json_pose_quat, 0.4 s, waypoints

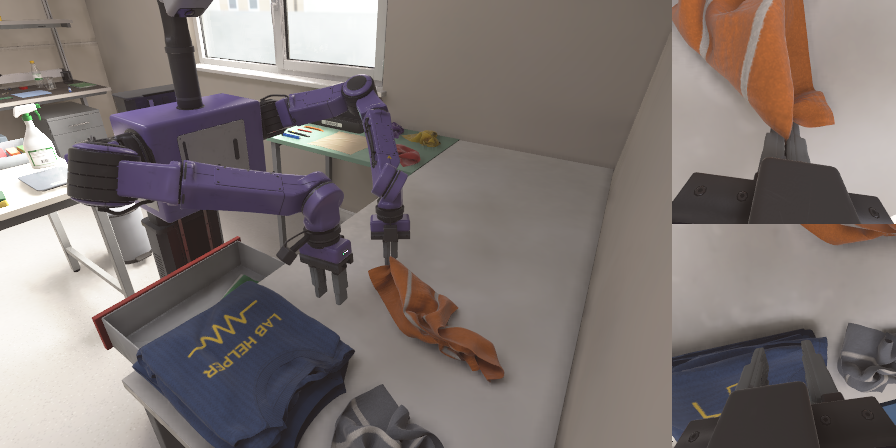R 573 -89 912, 14 1 -99, 99 3 14, 40. L 572 161 847, 13 -5 -99, -84 -53 -8, 6. Base. Camera 935 -549 1416, -52 69 -50, 79 61 0
{"right": {"position": [0.573, -0.089, 0.912], "rotation": [0.047, 0.694, 0.717, 0.050], "gripper": 0.040}, "left": {"position": [0.572, 0.161, 0.847], "rotation": [0.009, -0.872, 0.485, -0.071], "gripper": 0.006}, "base": [0.000, 0.000, 0.000]}

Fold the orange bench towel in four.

{"right": {"rotation": [0.044, 0.695, 0.716, 0.048]}, "left": {"position": [0.496, 0.187, 0.847], "rotation": [0.002, -0.807, 0.591, -0.018], "gripper": 0.005}, "base": [0.001, 0.000, 0.000]}
